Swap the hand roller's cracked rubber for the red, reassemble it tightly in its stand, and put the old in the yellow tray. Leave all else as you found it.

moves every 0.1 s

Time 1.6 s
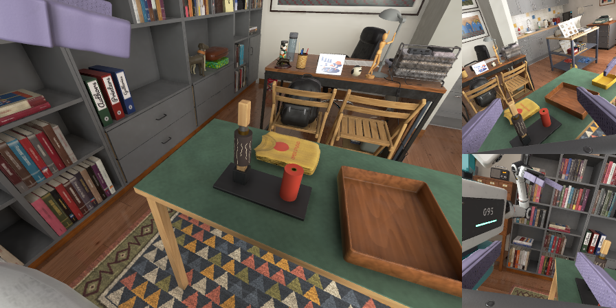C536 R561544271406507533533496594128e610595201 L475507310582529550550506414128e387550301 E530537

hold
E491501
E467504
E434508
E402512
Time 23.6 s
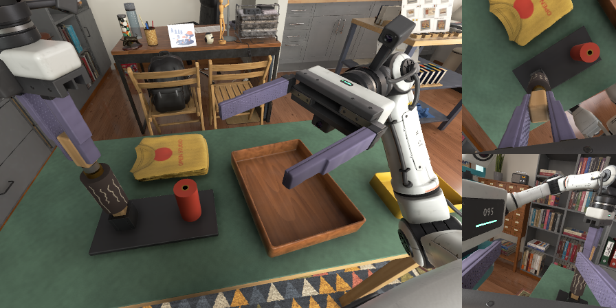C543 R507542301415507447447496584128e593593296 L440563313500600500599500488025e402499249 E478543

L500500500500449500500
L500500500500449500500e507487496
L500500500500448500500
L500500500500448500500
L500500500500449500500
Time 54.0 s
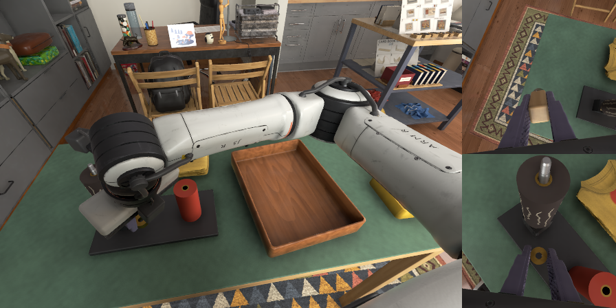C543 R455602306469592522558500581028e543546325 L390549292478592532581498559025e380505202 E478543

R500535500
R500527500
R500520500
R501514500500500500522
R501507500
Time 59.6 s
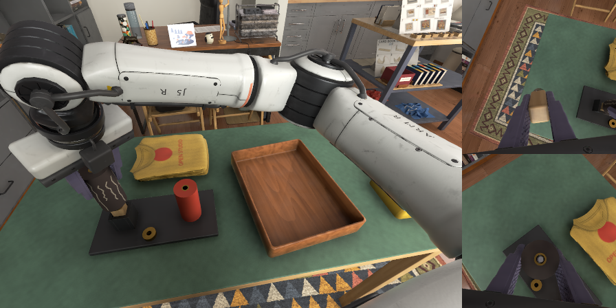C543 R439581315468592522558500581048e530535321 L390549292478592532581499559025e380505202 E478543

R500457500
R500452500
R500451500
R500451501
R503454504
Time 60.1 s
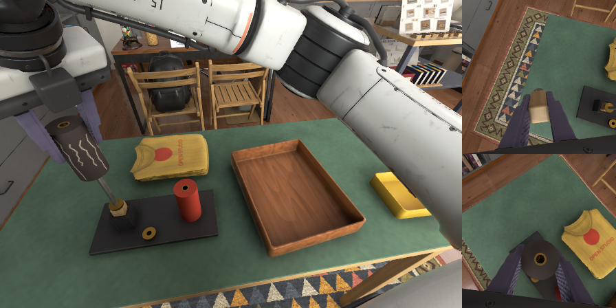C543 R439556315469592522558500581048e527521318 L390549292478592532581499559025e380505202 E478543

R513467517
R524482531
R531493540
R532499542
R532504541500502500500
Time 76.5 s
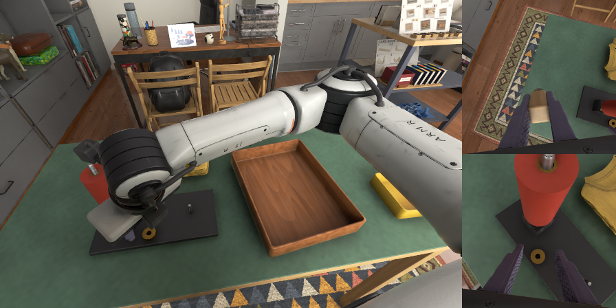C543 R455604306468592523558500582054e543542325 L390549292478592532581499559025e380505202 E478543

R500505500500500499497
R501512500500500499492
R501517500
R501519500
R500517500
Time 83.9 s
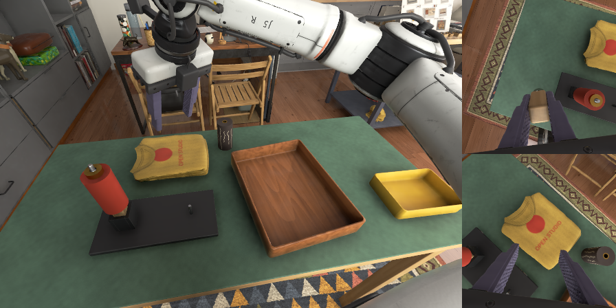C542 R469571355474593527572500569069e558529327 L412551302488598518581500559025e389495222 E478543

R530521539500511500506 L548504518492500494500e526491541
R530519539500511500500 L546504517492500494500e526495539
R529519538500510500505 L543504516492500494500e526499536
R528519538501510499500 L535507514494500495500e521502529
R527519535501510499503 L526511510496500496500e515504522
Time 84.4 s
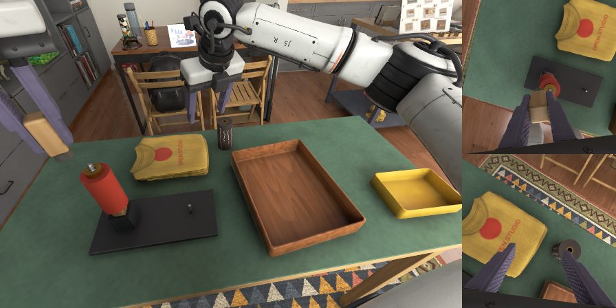C543 R483580374479593531583500555080e566534327 L435553311497600503580500559025e403493243 E478543

R523515530501508500500 L515513505
R519512525501507500500 L506513502499501499500
R514509518500505500500 L501508501
R509506512500503500500 L500502500500500500500
R505503506501502500500
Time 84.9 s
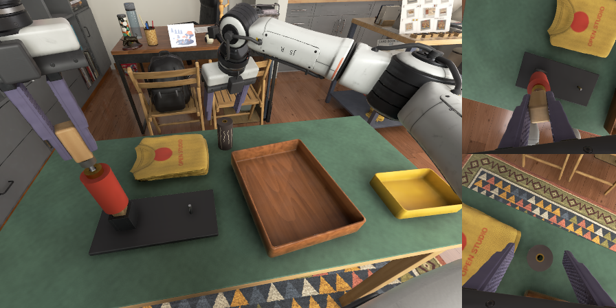C543 R494588389484593533590500544083e568537327 L440559313500600500581500559025e405494247 E478543

R502501502501501500503
L499500500
hold
hold
hold
L500501500
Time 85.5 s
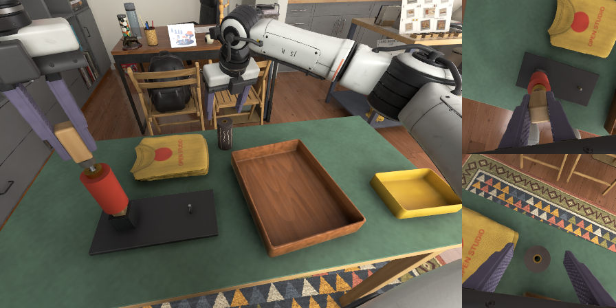C543 R494588390484593534590500543086e568537327 L440559313500600500581500559025e404494247 E478543

L500503501
L500505501500499500500
L500505500
L500505500
L500505500
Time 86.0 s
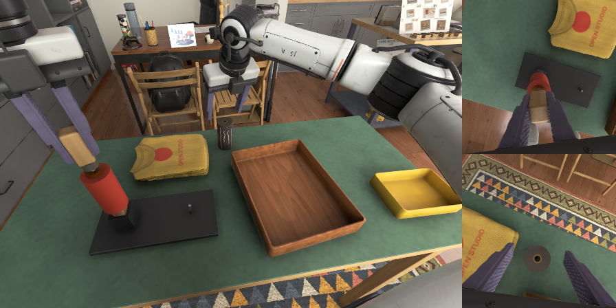C543 R494588390484593534590500543086e568537327 L440562313500600500580500560025e404495247 E478543

L500503500
hold
hold
L500502500500522500500
L500502500500544500500
L500502500500552500500
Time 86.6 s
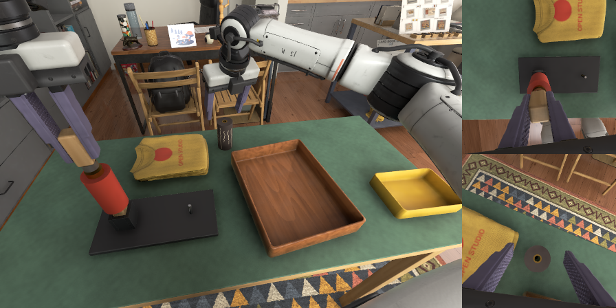C542 R494588390484593534590500543086e568537327 L440562313500600500598500522025e403498248 E478543

L500502500500552500500e495509503
L500502500500552500500
L500502500500553500500
L500502500500553500500
L499502500500552500500
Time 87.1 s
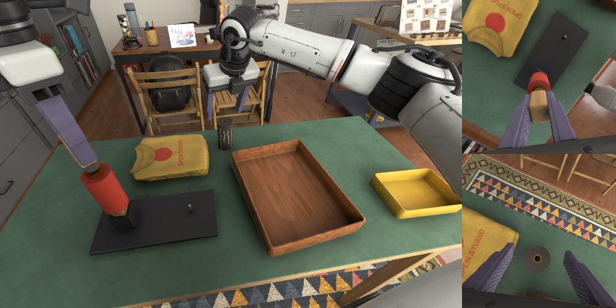C543 R494588390484593534590500543086e568537327 L440562313500600500572500430025e400503250 E478543

L499502500500552500500e497508502
L500502500500552500500
L500502500500552500500
L500502500500553500500
L499502500500553500500e498507503
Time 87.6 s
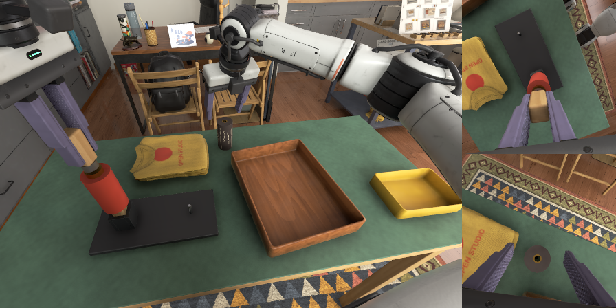C543 R494588390484593534590500543086e568537327 L440562313500600500481500402025e399508252 E478543

L500502500500552500500
L500502500500552500500
L500502501500553500500
L500502501500553500500
L500502500500549500517e499505501
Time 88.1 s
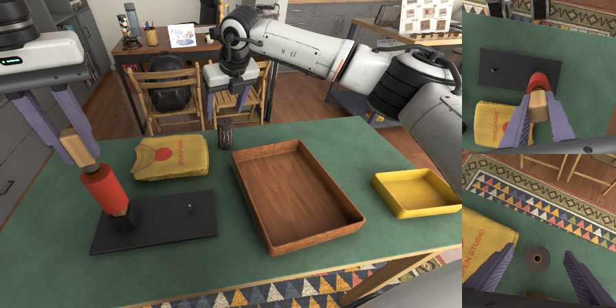C542 R494588390484593534590500543086e568537327 L440562313500600500412500453025e398513254 E478543

L500502500500530500500
L500502500500511500500
hold
hold
hold
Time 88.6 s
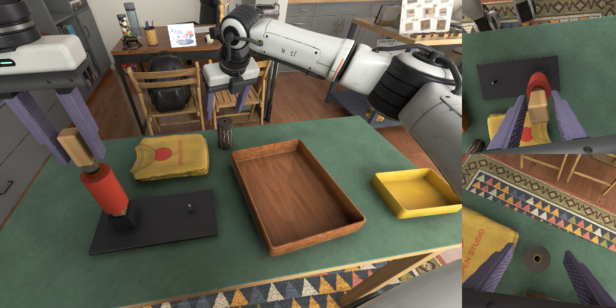C543 R494588389484593534590500543086e568537327 L440563313500600500402500478042e398513254 E478543

L500499500500496500500
L500500500500478500500
L500500500500459500500
L500500500500450500500
L500500500500449500500
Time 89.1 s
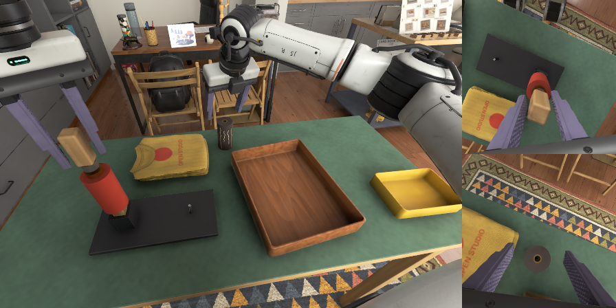C543 R494588390484593534590500543086e568537327 L440563313500600500433500425042e398511253 E478543

L500500500500449500500e501491496
L500500500500448500500
L500500500500448500500
L500500500500449500500
L500500500501449500500e502490496
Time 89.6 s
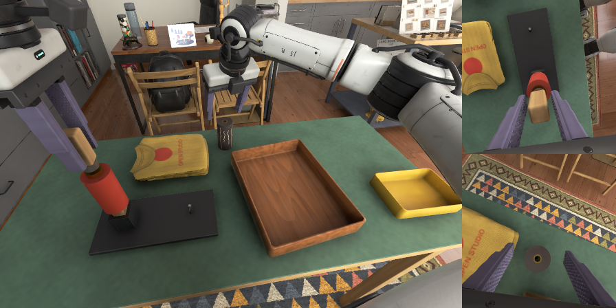C543 R494588389484593534590500543086e568537327 L440563313500600500525500403042e399507252 E478543

L500500500501449500500
L500499500500449500500
L500500500500449499500
L500500500500449500500e503490496
L500500500500448500500
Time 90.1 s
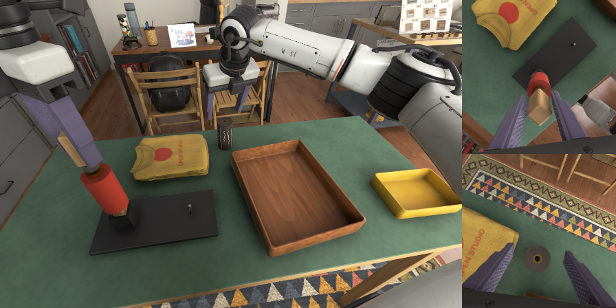C543 R494588390484593534590500543086e568537327 L440563313500600500594500467042e401502250 E478543

L500499500500448500500
L500500500500449500500
L500500500500449500500e506488496
L500500500500449500500
L500500500500449500500
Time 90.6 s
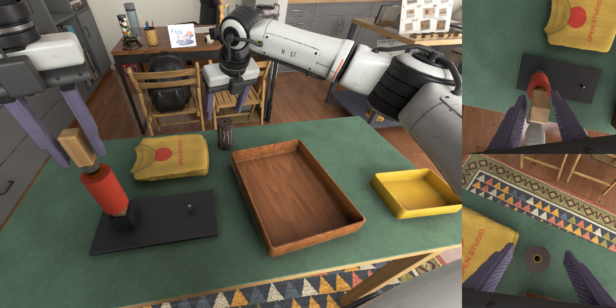C543 R494589390484593534590500543086e568537327 L440563313500600500585500552042e403497248 E478543

L500500500500449500500
L500500500500449500500
L500500500500449500500e510487496
L500500500500449500500
L500499501500452500500
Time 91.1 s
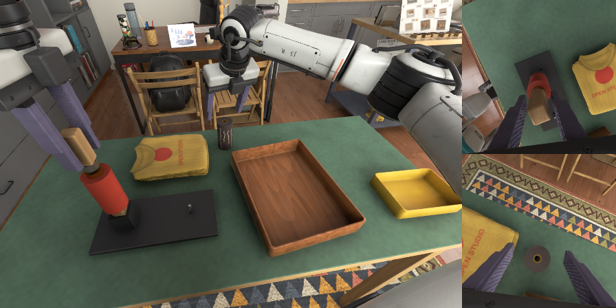C543 R494588389484593534590500543086e568537327 L440563313500600500495500600042e407490246 E478543

L500500500500470500500
hold
L500500500500499500500
L500500500500500500460
L500500500500500500460
L500500500500500500460
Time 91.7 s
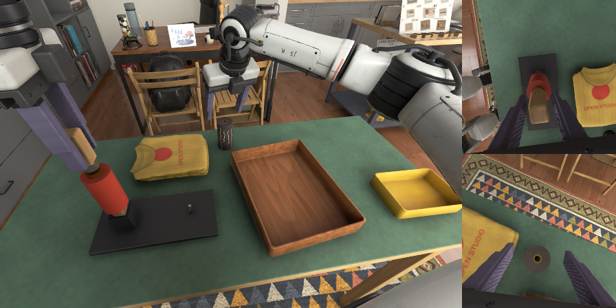C543 R494588389484593534590500543086e568537327 L440563313500600500478500597034e409489245 E478543

L500500500500500500466
hold
hold
L500500500500504500500
L500500500500522500500
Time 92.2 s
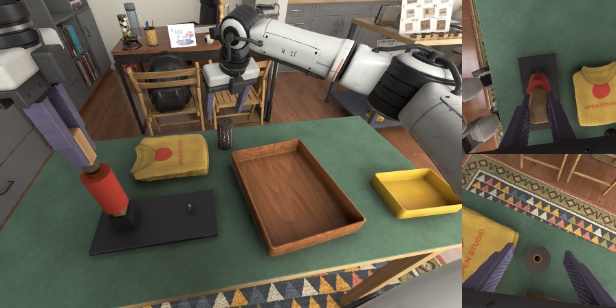C543 R494588389484593534590500543086e568537327 L440563313500600500480500598025e409489245 E478543

L500500500500541500500
L500500500500550500500
L500500500500551500500
L500500500500551500500e494509503
L500500500500552500500
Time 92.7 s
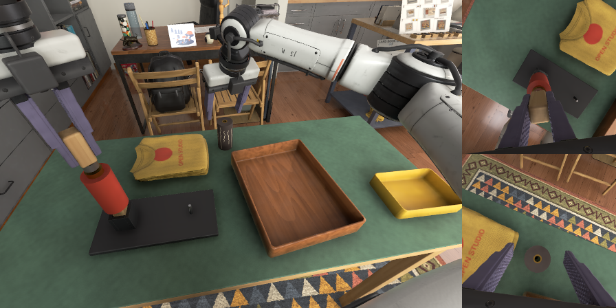C543 R494588389484593534590500543086e568537327 L440563313500600500571500571025e404495247 E478543

L500500500500552500500
L500500500500551500500
L500500500500551500500
L500500500500551500500e496508502
L500500500500551500500
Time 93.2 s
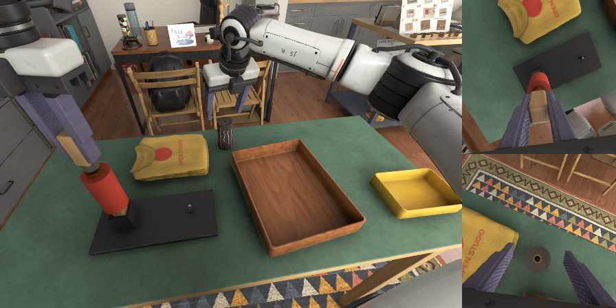C543 R494588389484593534590500543086e568537327 L440563313500600500598500480025e401500249 E478543

L500500500500552500500
L500500500500552500500
L500500500500551500500e496507502
L500500500500551500500
L500500500500551500500
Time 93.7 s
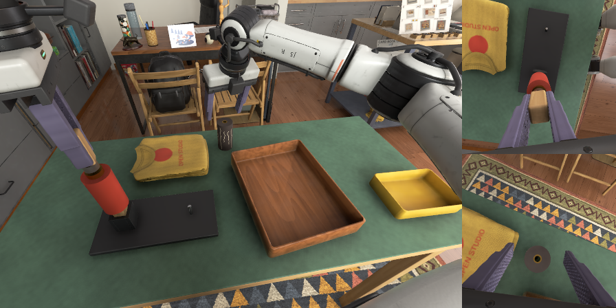C543 R494589390484593534590500543086e568537327 L440563313500600500538500408025e399506251 E478543

L500500500500551500500
L500500500500552499500
L500500500500552500500e499506502
L501500500500551500500
L501500500500551500500
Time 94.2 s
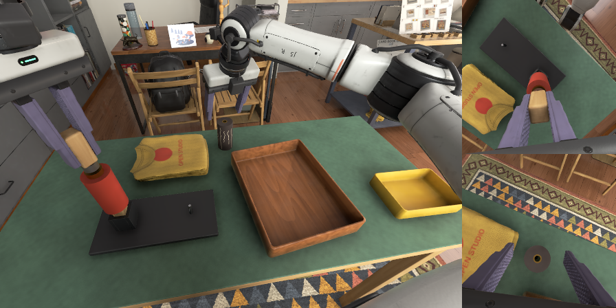C543 R494589389484593534590500543086e568537327 L440563313500600500453500412025e398510253 E478543

L500500500500552500500
L500500500500552500500e499505502
L500500500500548500517
L500500500500529500500
L500500500500510500500
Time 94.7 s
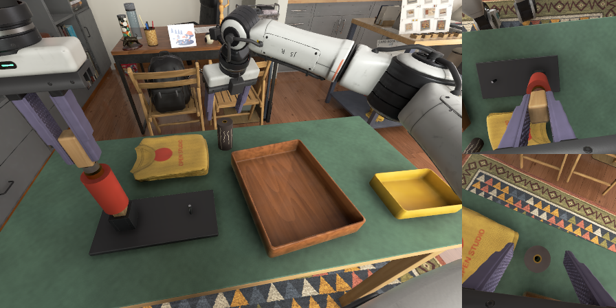C543 R494589390484593534590500543086e568537327 L440563313500600500403500478025e398513254 E478543

hold
hold
hold
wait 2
L500500500500478500500
L500500500500456500500
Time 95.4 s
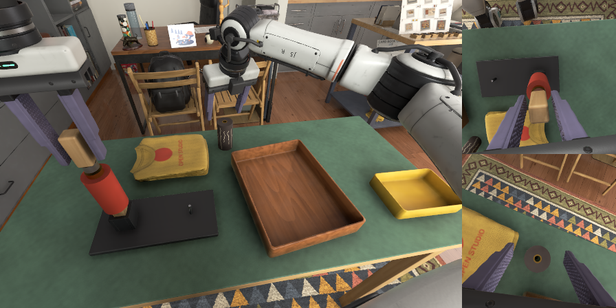C543 R494589389484593534590500543086e568537327 L440563313500600500406500465042e398513254 E478543

L500500500500449499500
L500500500500449499500e501491496
L500500500500449500500
L501499500500449500500
L500500500500449500500
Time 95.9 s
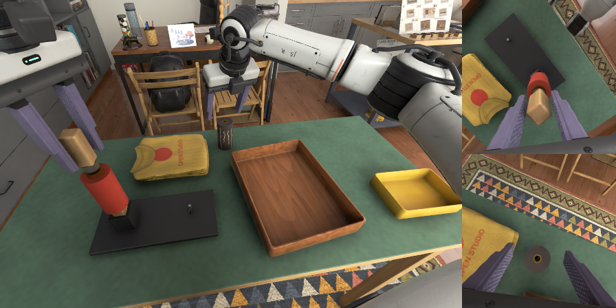C543 R494588389484593534590500543086e568537327 L440563313500600500476500403042e398509252 E478543

L500500500500448500500
L500500500500448500500e502490496
L500500500500449500500
L500500500500449499500
L500500500500449499500
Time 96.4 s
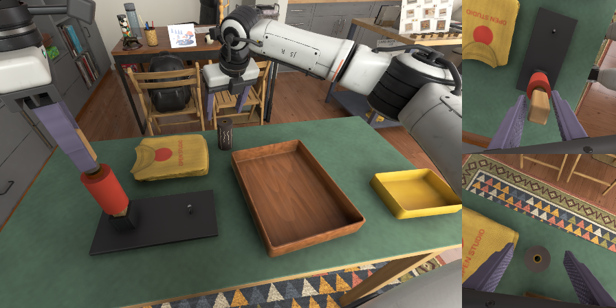C542 R494589390484593534590500543086e568537327 L440563313500600500560500420042e400505251 E478543

L499499500500449500500e504489495
L500500500500449501500
L501500500500448500500
L500500500500448500500
L499500500500449500500
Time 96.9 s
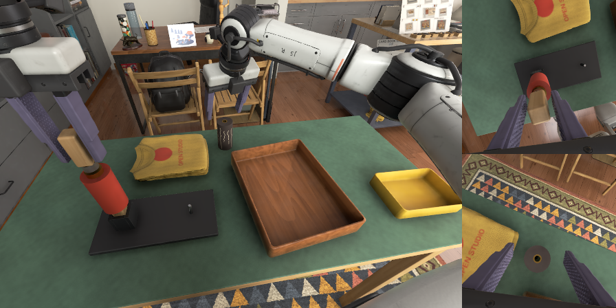C543 R494588389484593534590500543086e568537327 L440563313500600500600500506042e402499249 E478543

L500500500500449500500e506487495
L501500500500449500500
L501499500500449500500
L500500500500449500500
L499500500500449500500
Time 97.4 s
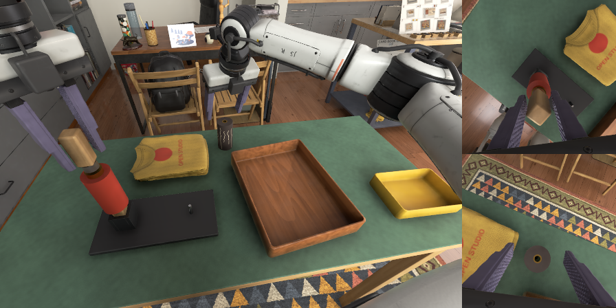C543 R494588390484593534590500543086e568537327 L440563313500600500551500586042e405493247 E478543

L500500500500449500500
L501500500500452500500
L500500500500470500500e508491497
L500500500500490500500
hold
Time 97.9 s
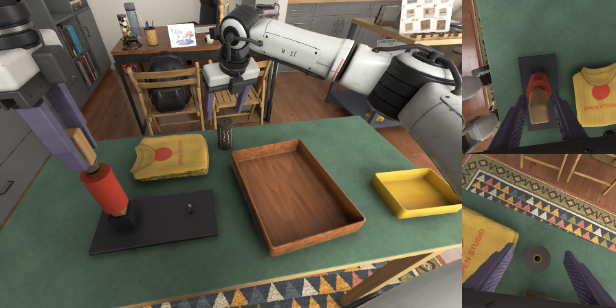C543 R494588389484593534590500543086e568537327 L440563313500600500478500597042e409489245 E478543

L499499500500500500460
L499500500500500500460
L500500500500500500460
hold
L500500500500501500474
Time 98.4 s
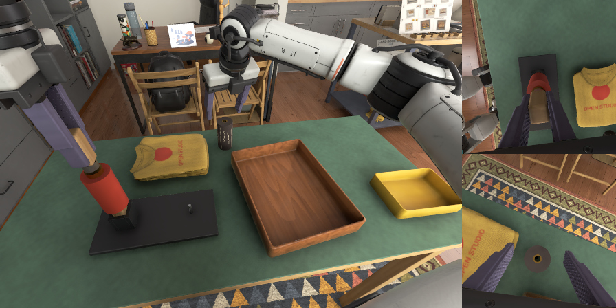C543 R494588389484593534590500543086e568537327 L440563313500600500477500597026e409489245 E478543

hold
L500500500500504500500
L500500500500522500500
L500500500500541500500
L500500500500549500500
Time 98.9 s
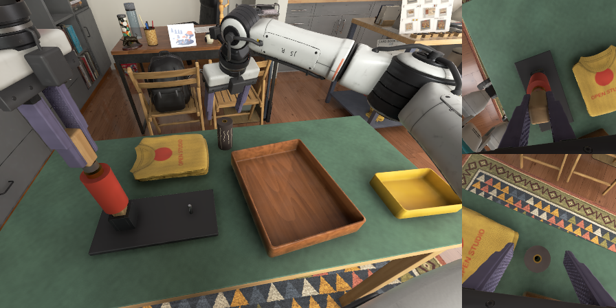C543 R494588389484593534590500543086e568537327 L440563313500600500501500600025e407491246 E478543

L500500500500551500500
L500500500500551500500
L500500500500551500500e494508503
L500500500500551500500
L500500500500552500500
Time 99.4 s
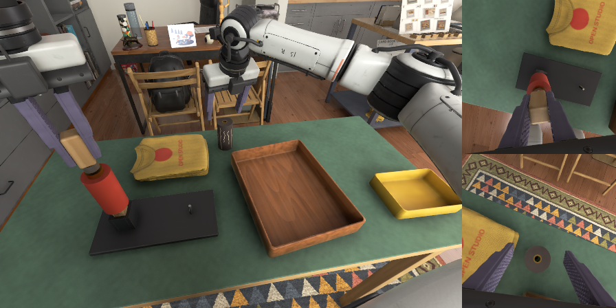C543 R494589390484593534590500543086e568537327 L440563313500600500588500547025e403498248 E478543

L500500500500552500500
L500500500501551500500
L500500500501551500500
L500500500500551500500e497507502
L500500500500551500500
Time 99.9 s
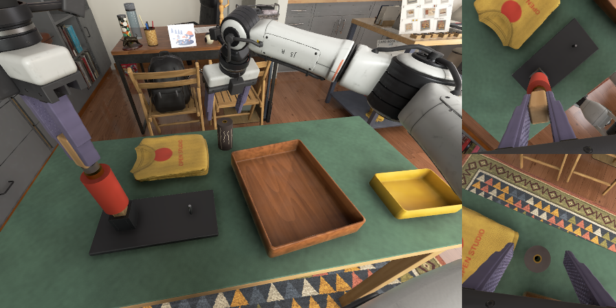C543 R494589389484593534590500543086e568537327 L440563313500600500592500462025e400503250 E478543

L500500500500552500500
L500500500500552500500
L500500500500551500500
L500500500500551500500e498506501
L500500500500551499500
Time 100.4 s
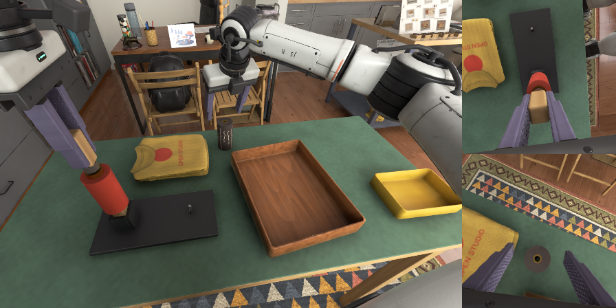C543 R494589389484593534590500543086e568537327 L440563313500600500519500402025e399508252 E478543

L500500500500552500500
L500500500500552500500
L500500500500551500500
L500500500500551500500e499505502
L500500500500552500500
